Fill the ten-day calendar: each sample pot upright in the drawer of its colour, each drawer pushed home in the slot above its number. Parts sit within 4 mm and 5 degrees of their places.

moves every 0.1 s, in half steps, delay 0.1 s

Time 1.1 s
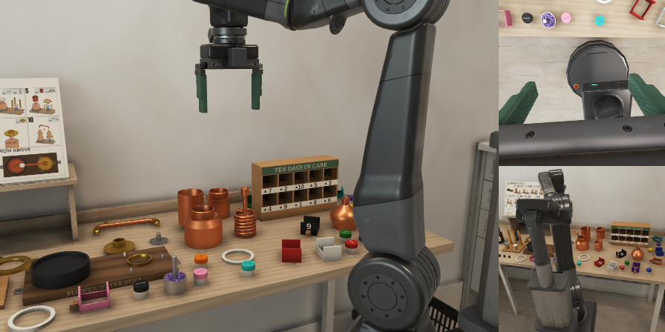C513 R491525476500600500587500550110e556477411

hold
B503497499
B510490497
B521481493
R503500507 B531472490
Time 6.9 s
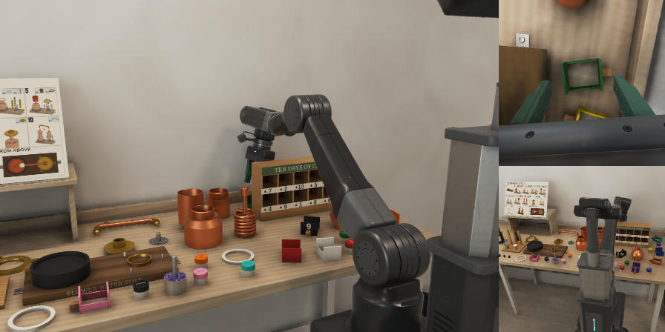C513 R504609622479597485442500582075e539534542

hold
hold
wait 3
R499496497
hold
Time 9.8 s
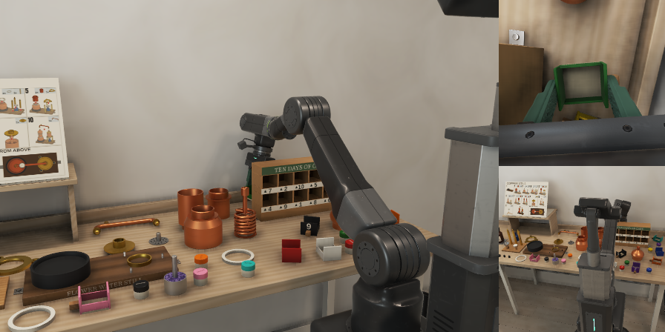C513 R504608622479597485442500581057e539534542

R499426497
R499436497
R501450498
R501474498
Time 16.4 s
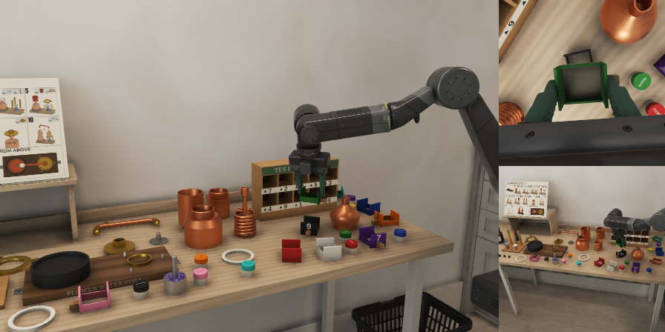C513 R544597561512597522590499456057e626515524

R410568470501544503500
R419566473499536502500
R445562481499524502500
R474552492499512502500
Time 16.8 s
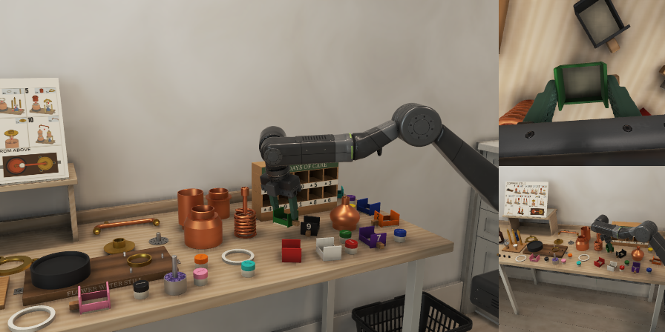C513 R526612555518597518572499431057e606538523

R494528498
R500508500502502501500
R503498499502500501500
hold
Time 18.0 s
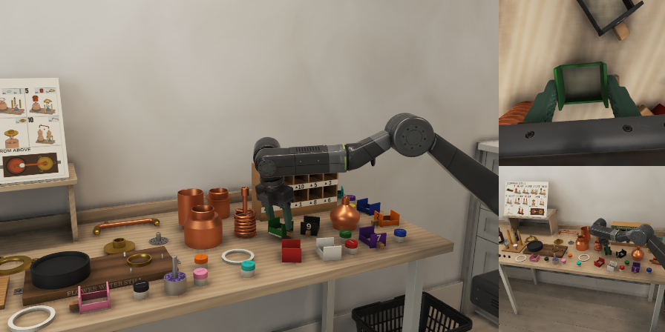C513 R524618554518597518570500428057e602544523

R503516499
hold
hold
hold
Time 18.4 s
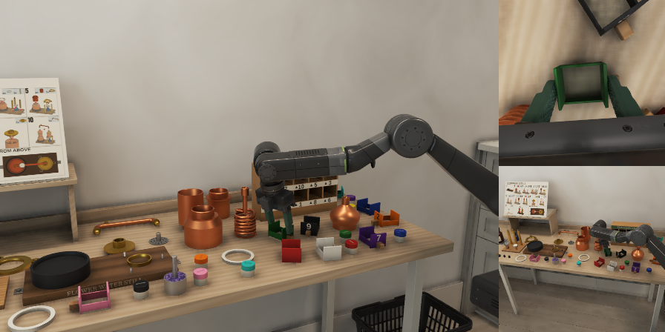C513 R524621554518597518570500428071e601545523

hold
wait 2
R503464499500500500496
R507432500502500497490
R528422494506500494500
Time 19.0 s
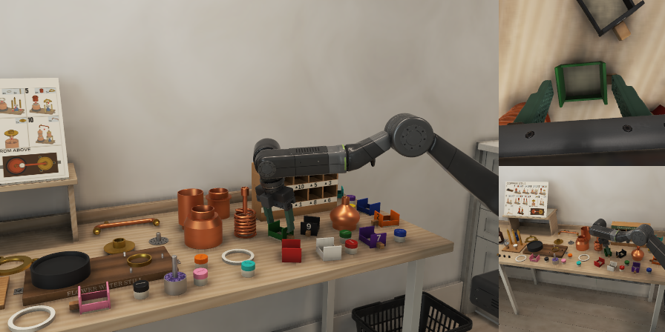C513 R524614554519596518570500428065e602544523

R554436487508500491489
R581456479511500490500
R599478474512500489500
R611494472512498486500
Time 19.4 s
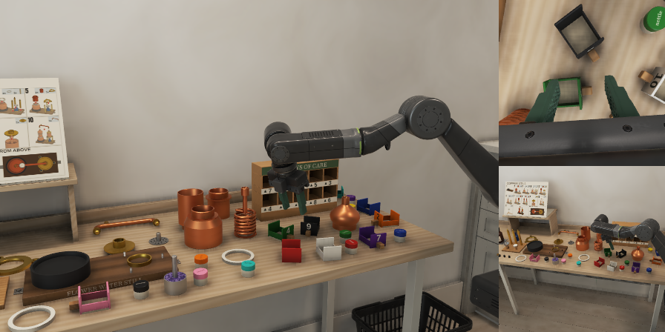C513 R537605551524594524570500428054e609533520

R613500474512500486500
R609506473513500487500
R600514475509500489500
R575526480505500492500
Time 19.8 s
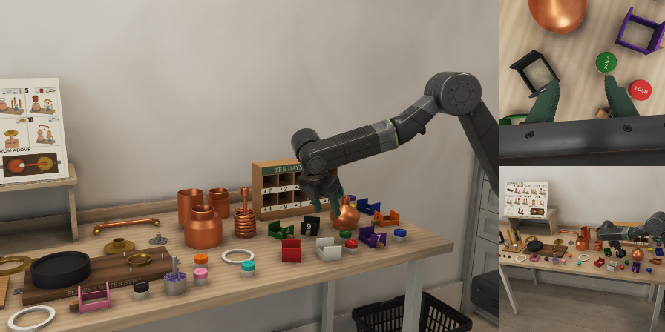C513 R560606546533589533570500429054e623518515

R548530489503500495500
R520522494502500497500
R507506500
hold
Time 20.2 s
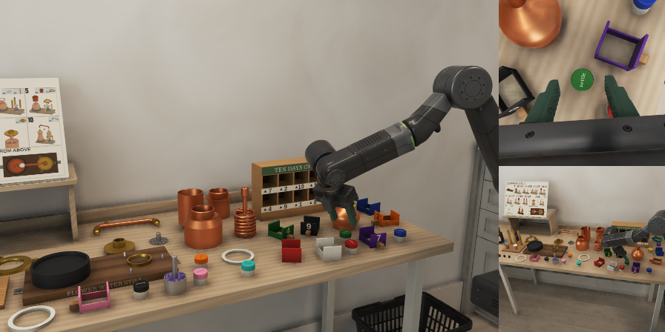C513 R568611544536587535570500429054e627515513

hold
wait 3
R500500500
hold
hold
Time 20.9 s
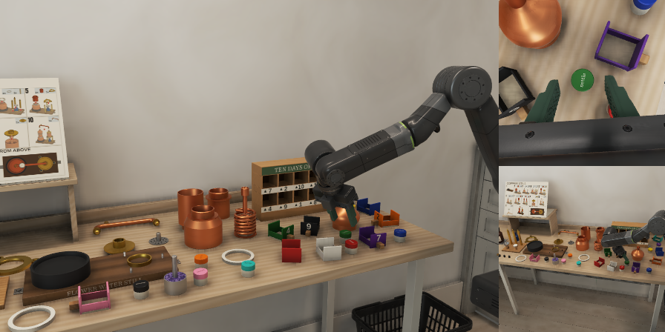C513 R568611544536587535570500429054e627515513

hold
R508524505500500500497
R514546512502500501494
R512550510
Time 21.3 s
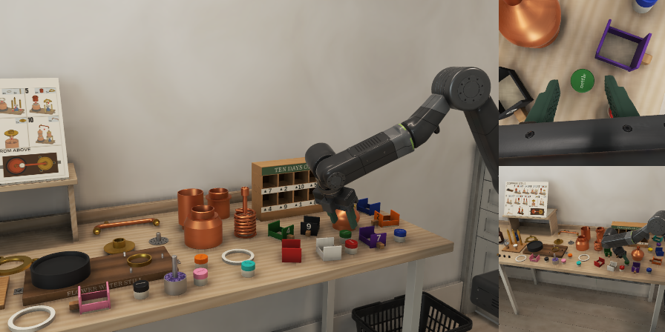C513 R569614544536587535570500429054e626515513

R508536505
R504520501
hold
hold
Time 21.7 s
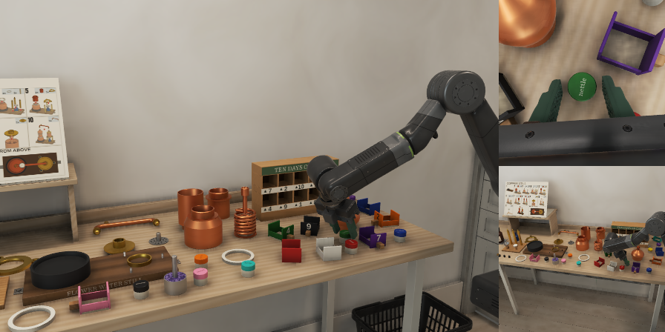C513 R570621545535586536570500429048e624517514

R503498499500500500480
hold
R502498501
hold
R502498501500500500495
hold
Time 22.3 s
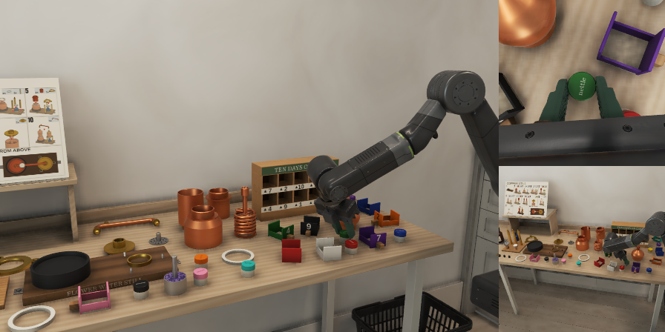C513 R570621546536586536570500429033e624518514

hold
R493466500500488500500
R482436502500472500500
R465424506499452502500
R451434509500436500500
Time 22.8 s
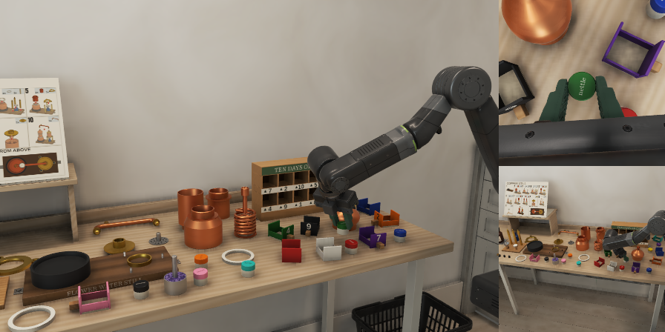C513 R567613546530587540580500439033e627515513

R441448509500430500500
R437464509500428500500
R436478510500426500500
R434488509502426501500
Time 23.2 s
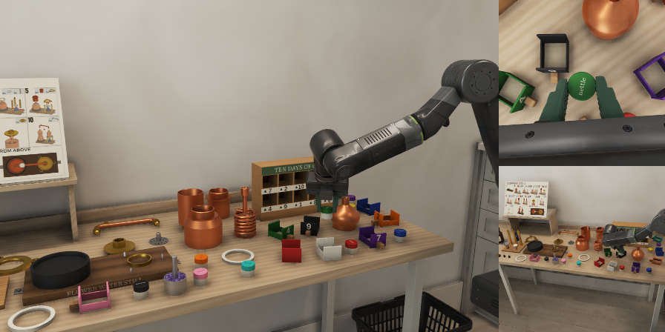C513 R554603548507587549599500487033e632511512

R434498509501428503500
R431506510499428502500
R429514511500428500500
R427522512500432500500
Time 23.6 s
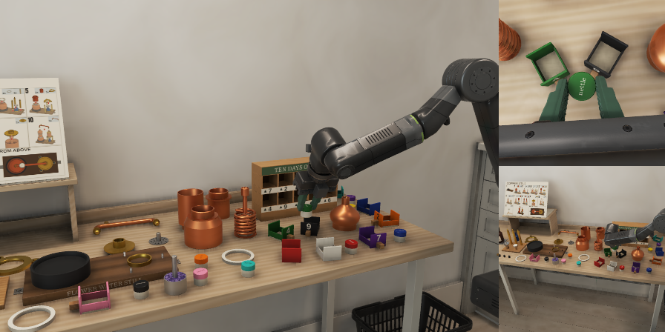C513 R539603550480587546592500540033e633511514

R436524510499446502500
R448522509499464502500
R473514504502482501500
R493506500500494500500
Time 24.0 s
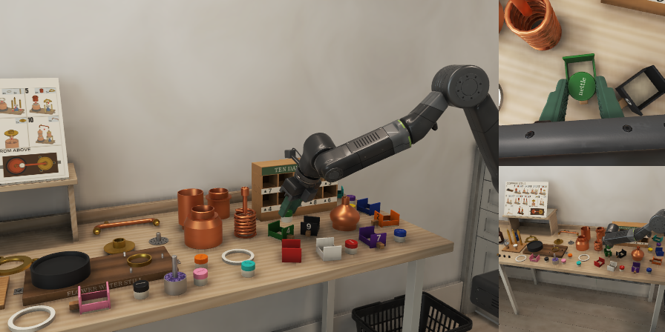C513 R526608552466587537573500569033e628514517

hold
R502498501
R501500503
R494514513
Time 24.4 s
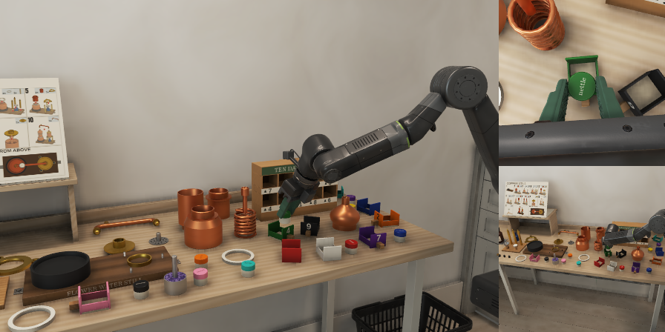C513 R526608551465587536572500570033e627515517

R487530520
R489542517
R495542508
R499534502
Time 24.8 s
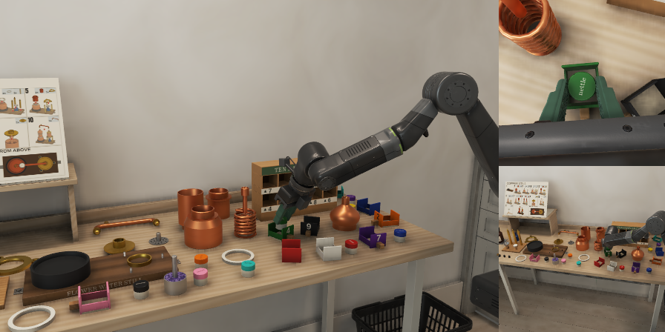C513 R524615555465587536572500570033e623518519

R502526501500500500510
R503512499
R503502499
hold
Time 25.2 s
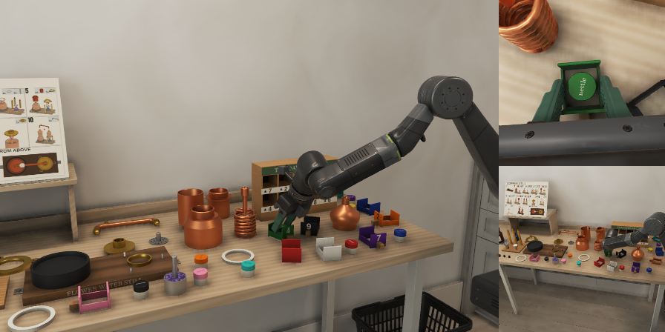C513 R523620555465587536572500570043e620521519

hold
hold
R507472493
R516450482501502503493
R534458467
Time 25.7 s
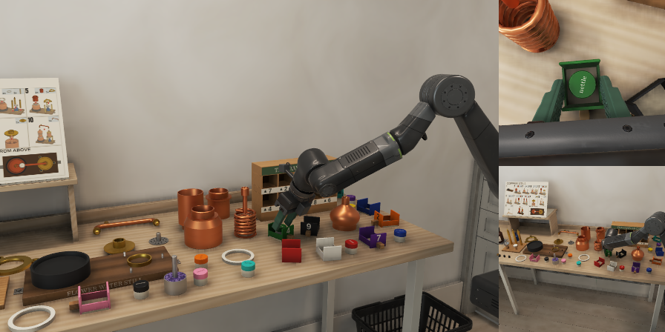C513 R525615553465586536572500569043e623518518

R543488456500502500488
R532526466
R515552484
R504558501
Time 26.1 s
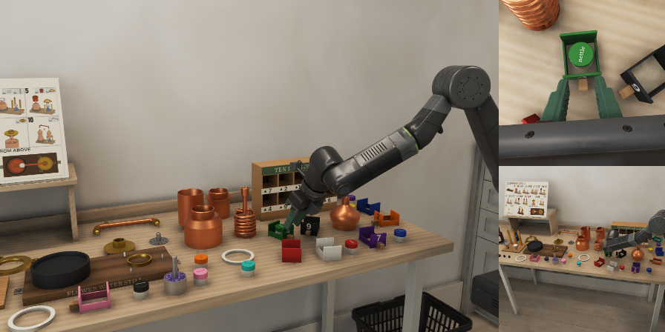C513 R531617547465586537573500569031e627515515

R499542504
R501522503
R502506501500500500497
hold
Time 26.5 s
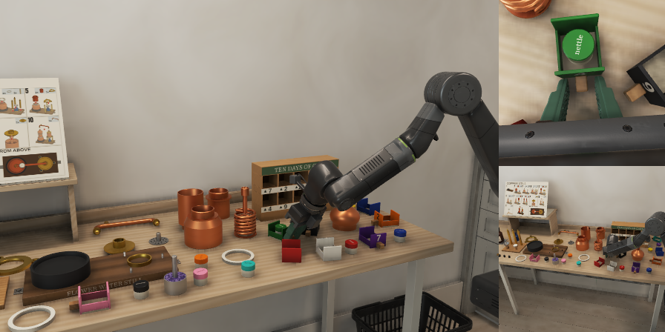C513 R531625547465586537573500569031e623518515

R500498500500500500470
hold
R503498499
hold
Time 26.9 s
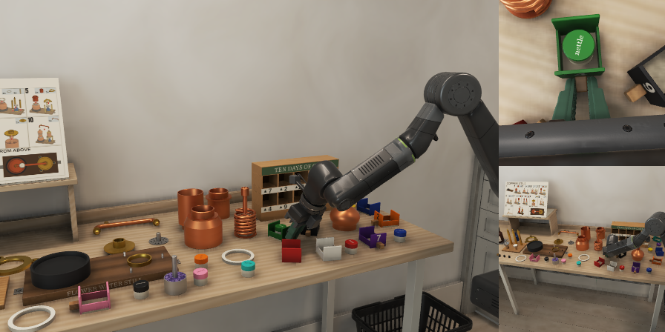C513 R530625547465586537573500569013e623519515

hold
hold
R498470518500510500500
R494442542500520500500
R490438570499536502500
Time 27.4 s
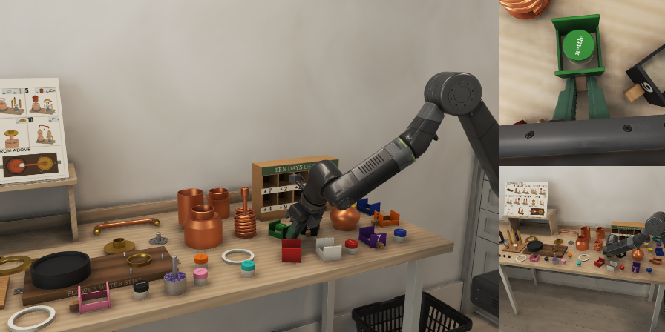C513 R530623548467586538575500567013e623518515

R487454589500546500500
R483472587500538500500
R484484568502520501500
R493492536502508501500
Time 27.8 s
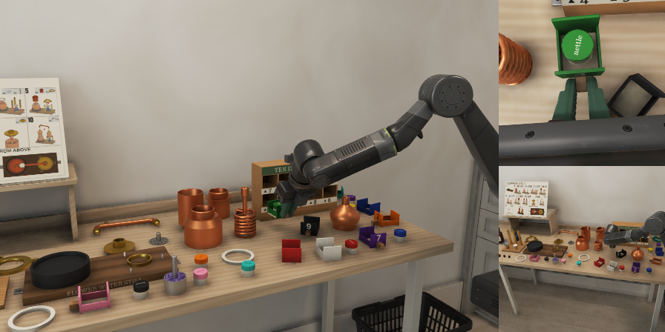C513 R527613565478587544590500544013e620521521

R500496512
hold
hold
hold
hold
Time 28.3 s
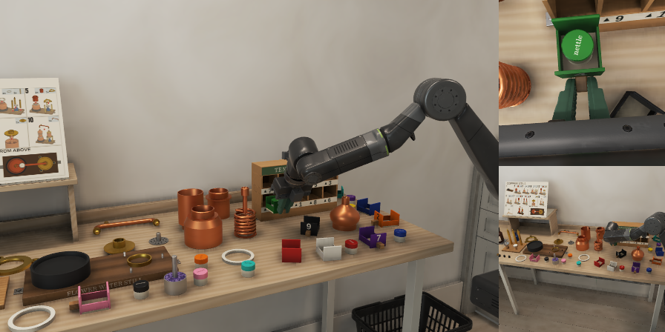C513 R526612570479586546591500541013e619522523

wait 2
R497498508
R494498520
R491498525
R491496525
R492498523
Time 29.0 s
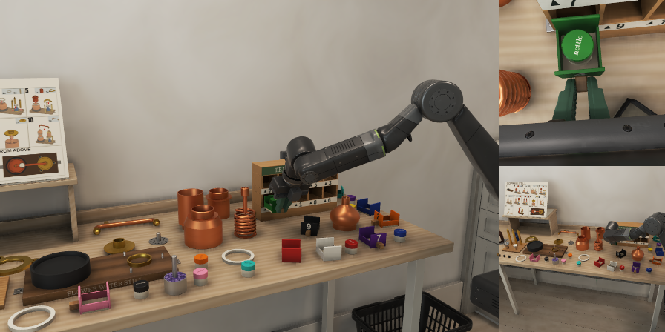C513 R524612573479587546591500541013e617524525

R491498525
R491498525
R490498529
R489498531
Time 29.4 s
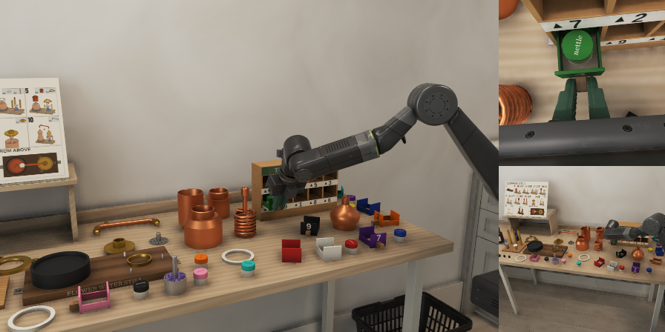C513 R522612578479587546591500541013e615527528

R489498531
R489500531
R489498531
R490498527
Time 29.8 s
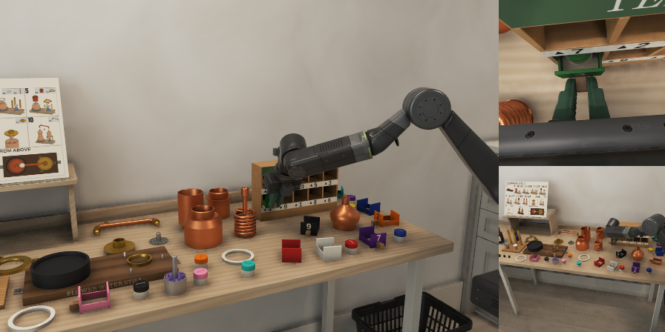C513 R520612584479587546591500541013e613529530

R494500520502500501511
hold
R501498506
R502498501
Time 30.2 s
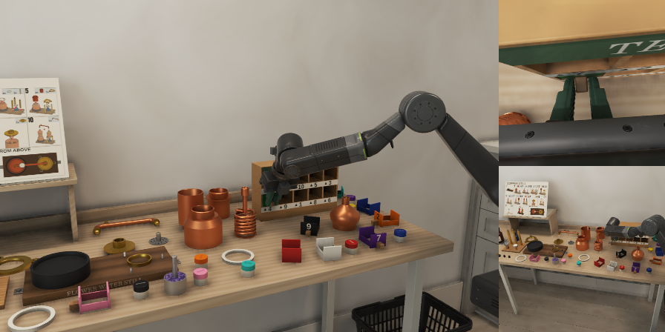C513 R518612588479586546591500541024e612531532

hold
hold
R521486471500498500504
R544472443500494500509
R573450440500486500500
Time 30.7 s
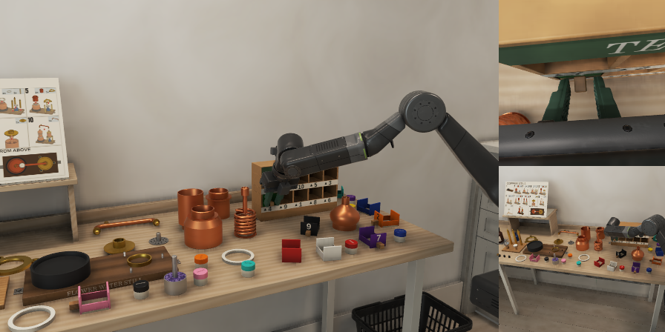C513 R519612586479586546591500541028e613529531

R596442460500480500505
R609436476500476500500
R612438482500474500506
R614448498498472499500
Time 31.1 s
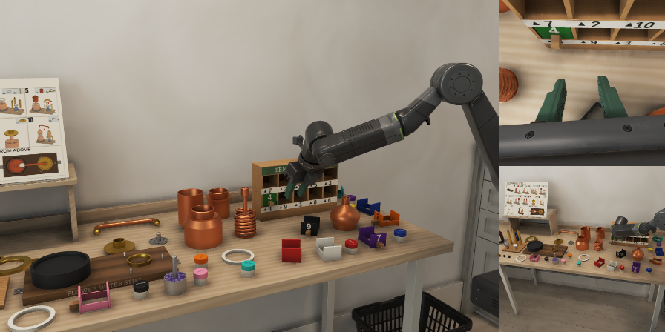C513 R538600577473586543585500553038e633511526

R617458515498470499505
R616470535499470497500
R613482550501470498503
R605496566500468500500
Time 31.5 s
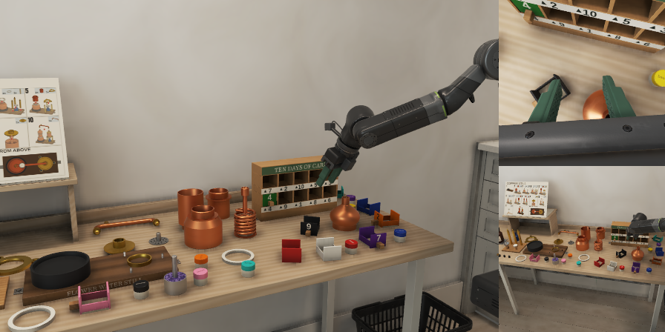C513 R562591579464586536571500570049e657498526

R598506576498468499500
R583520588499468497500
R571532597501468498500
R556542604501470498500
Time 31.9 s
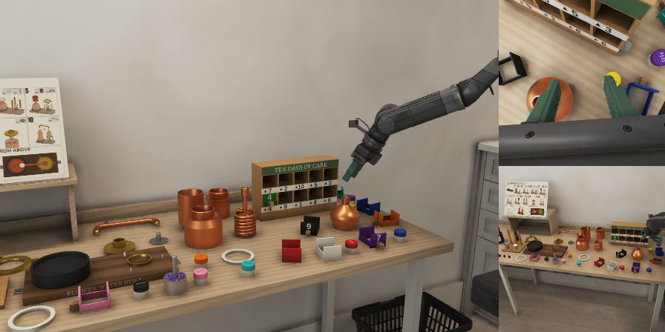C513 R582593595457586526553501585052e670495531

R546550604501472498500
R535556604501476498500
R526556599500480500500
R518548581502484501500
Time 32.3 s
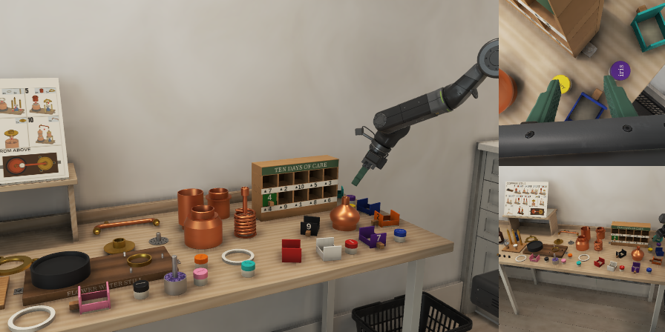C513 R592603618453587517534500594052e665499546

R513534561503490499500
R506518530501494498500
hold
R501498498
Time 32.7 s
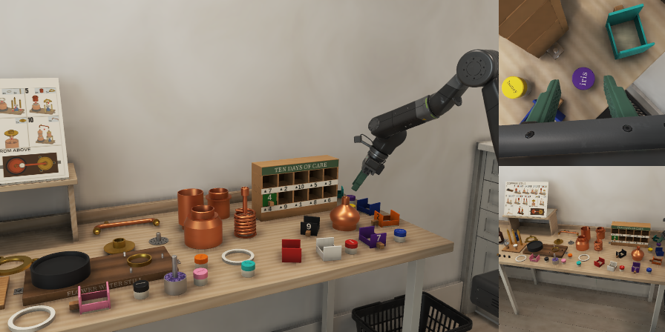C513 R595611631452587513526500597052e660505558

hold
R500502500
R492522502
R483542503502500501496
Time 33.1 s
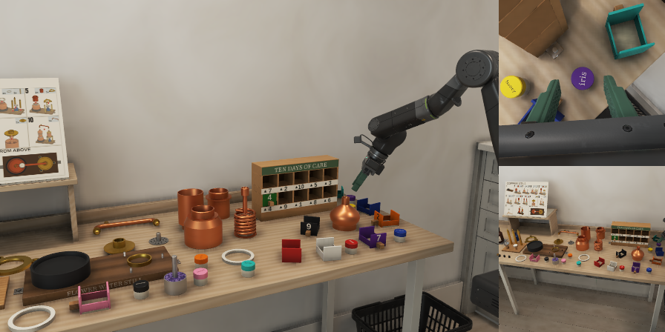C513 R595611631452587513526500597052e660505558

R484546502
R493536500
R500518500
hold
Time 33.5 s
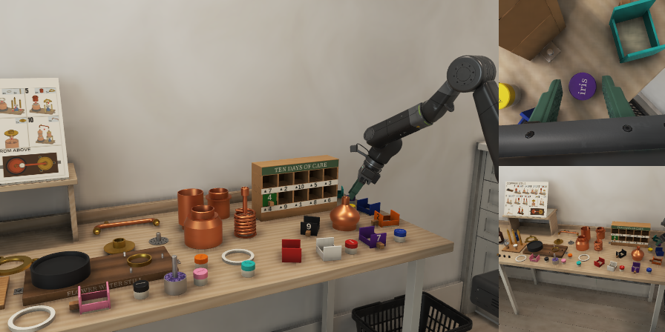C513 R592620632452587513526500597048e656509562

R501498498
R501500498500502500480
hold
hold
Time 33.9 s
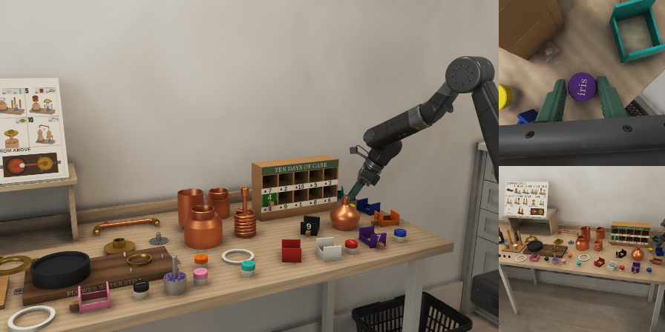C513 R592621632452586514526500596033e655509563

hold
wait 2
R502466489500502500500
R501434477500506500500
R499412454500514500500
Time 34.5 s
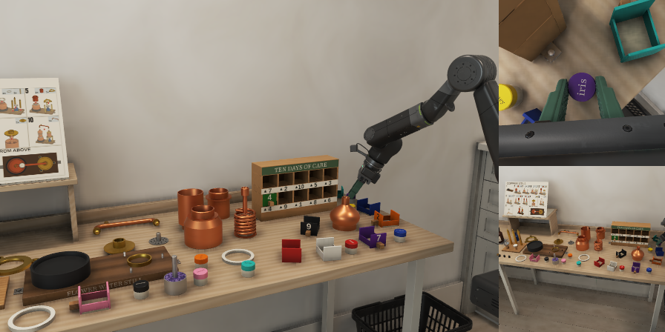C513 R592617631452586514528500596033e656508561

R498412434500520500500
R499414421500526500500
R499420413500530500500
R498434405500532500500
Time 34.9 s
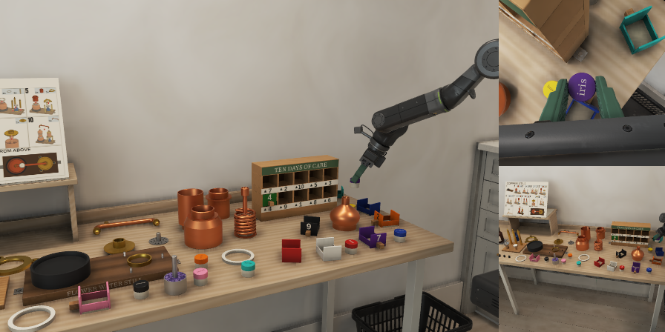C513 R592599617455587522543500590033e665499544

R498448398499534502500
R496464392499536502500
R497478388499536502500
R496492385499536502500
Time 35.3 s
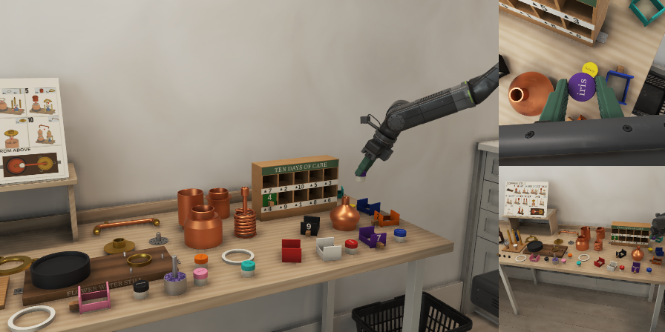C513 R591588591463586534567500575033e678492525

R498504386499536502500
R497516388500536500500
R496528390498536499500
R496540392497534501500
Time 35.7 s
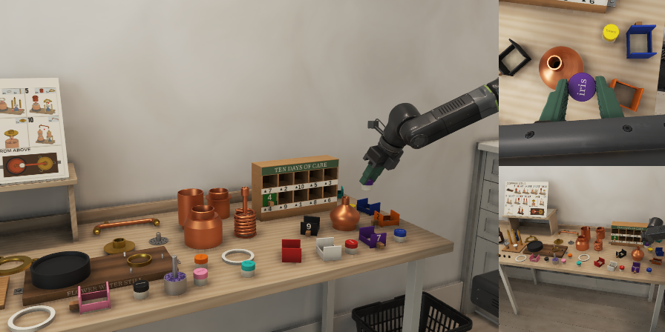C513 R590590570471586542582499557033e681492521

R497548395497532501500
R500558402497528501500
R499560411497524501500
R498554430498518499500
